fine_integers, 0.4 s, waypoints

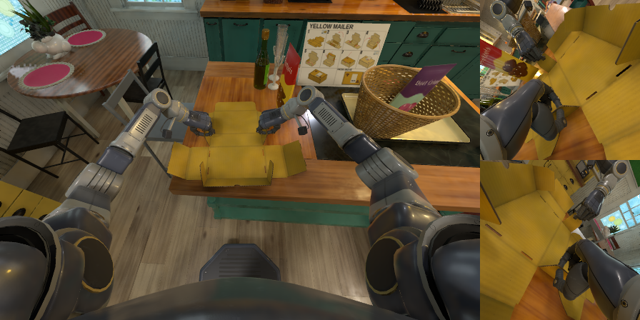R 606 -115 59, 21 6 -98, -4 100 6, 0, tips 18 37 106, 19 51 108, 7 45 62, -10 43 56, -22 42 51. L 597 143 58, 20 -5 -98, -1 100 -5, 0, tips 18 -37 106, 19 -51 107, 7 -45 63, -10 -43 56, -22 -41 51. Base. Head 0 57. Camera 105 -4 626, 54 0 -84, 0 -100 0
60635,-11474,5855,-480,29312,886,0,1785,3715,10630,1923,5099,10811,666,4518,6222,-1011,4342,5577,-2199,4205,5098,59726,14260,5848,-159,29382,-722,0,1783,-3715,10554,1919,-5140,10748,663,-4545,6256,-1001,-4297,5572,-2190,-4142,5068,0,0,0,-46,9973

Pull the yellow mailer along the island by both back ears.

60640,-11272,5869,-473,29311,815,0,1983,5415,9527,2320,3405,9514,666,4520,6213,-1023,4370,5557,-2147,4158,5129,59735,14539,5829,-189,29383,-699,0,1958,-5271,9587,2308,-3578,9579,660,-4471,6337,-1033,-4240,5581,-2135,-4092,5107,14,47,5,-30,9949
